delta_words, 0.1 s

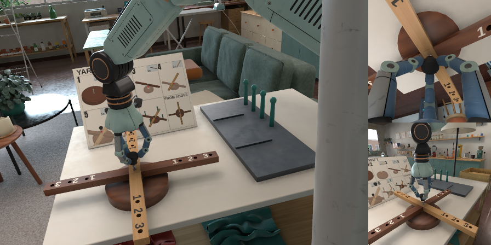R -180 413 622, 0 100 0, 69 0 -72, 28, tips 0 -21 146, 20 11 146, -19 11 146. Base. Camera 531, -4 47 88, 100 9 0

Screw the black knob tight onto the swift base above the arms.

R down 1 away 1 close 15t500507498i493496497m508495496
